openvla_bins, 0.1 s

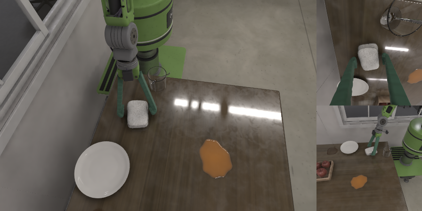R -86 21 806, 6 71 70, 100 -8 -1, 109. Camera 742, -5 -49 -87

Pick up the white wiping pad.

128 128 129 128 128 128 125
